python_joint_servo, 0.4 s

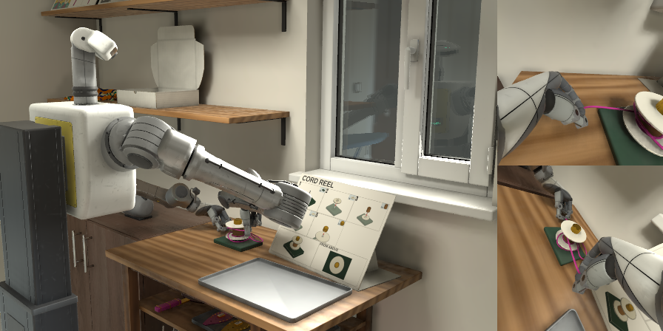R joints 50 43 -72 114 32 -59 51, 598 -50 79, 0 0 -100, 80 60 0, 0, tips 19 45 123, 20 55 123, 7 48 67, -11 47 60. L joints 39 49 -60 68 -81 14 -159, 710 194 16, 9 -68 -73, -99 -14 1, 0, tips 19 -45 123, 20 -56 124, 7 -49 68, -11 -47 60. Torso joints 802. Base. Camera -669 -1404 673, 67 72 -19, 73 -68 -1
right.servo_j([0.876, 0.750, -1.252, 1.983, 0.559, -1.027, 0.885])
right.gripper.move(0.000)
right.move_thumb(0.019, 0.045, 0.123)
right.move_index(0.020, 0.055, 0.123)
right.move_middle(0.007, 0.048, 0.067)
right.move_ring(-0.011, 0.047, 0.060)
left.servo_j([0.678, 0.853, -1.044, 1.194, -1.410, 0.247, -2.776])
left.gripper.move(0.000)
left.move_thumb(0.019, -0.045, 0.123)
left.move_index(0.020, -0.056, 0.124)
left.move_middle(0.007, -0.049, 0.068)
left.move_ring(-0.011, -0.047, 0.060)
torso.move(0.802)
base.move(0.000, 0.000, 0.000)

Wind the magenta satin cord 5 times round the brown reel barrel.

right.servo_j([0.785, 0.885, -1.175, 2.042, 0.485, -1.105, 1.068])
right.move_thumb(0.020, 0.059, 0.116)
right.move_index(0.022, 0.042, 0.116)
left.servo_j([0.678, 0.852, -1.044, 1.193, -1.410, 0.247, -2.777])
left.move_thumb(0.021, -0.059, 0.116)
left.move_index(0.023, -0.042, 0.116)
left.move_ring(-0.011, -0.046, 0.060)
